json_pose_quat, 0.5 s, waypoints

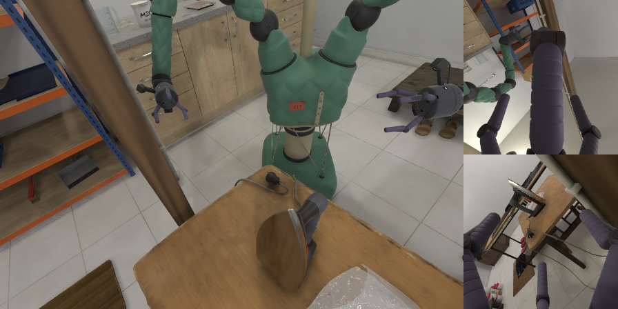R 431 -495 842, 89 46 -7, 42 -86 -28, 102. L 484 143 851, 9 -99 -7, 99 10 -11, 102. Camera 1012 -160 1227, -69 -18 -70, -12 98 -14
{"right": {"position": [0.431, -0.495, 0.842], "rotation": [0.255, -0.728, -0.068, -0.632], "gripper": 0.102}, "left": {"position": [0.484, 0.143, 0.851], "rotation": [0.478, 0.463, 0.566, -0.486], "gripper": 0.102}}

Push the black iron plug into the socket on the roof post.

{"right": {"position": [0.431, -0.495, 0.819]}, "left": {"position": [0.484, 0.143, 0.828]}}
